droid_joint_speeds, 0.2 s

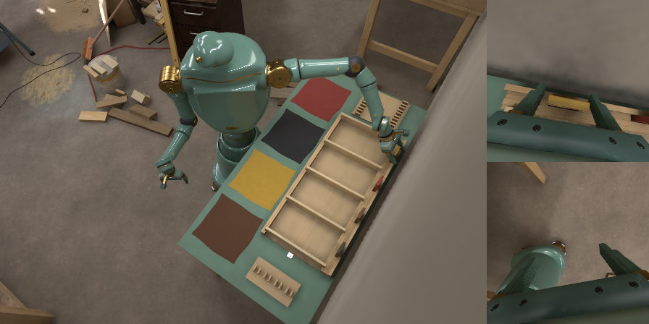R joints 3 -3 18 105 135 126 117, 342 -329 722, 0 0 -100, 0 -100 0, 110. L joints 35 98 -77 77 62 -21 82, 306 794 881, 36 51 -78, 82 -57 0, 78. Torso joints 339. Base. Camera 1091 204 2396, -45 -9 -89, -1 100 -9

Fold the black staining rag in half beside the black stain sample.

[0.00, 0.00, 0.00, 0.00, 0.00, 0.00, 0.00, 0.00, 0.00, -0.01, 0.01, -0.01, 0.02, 0.00, -0.02, 0.29, 0.000, 0.000, 0.000, 0.00]
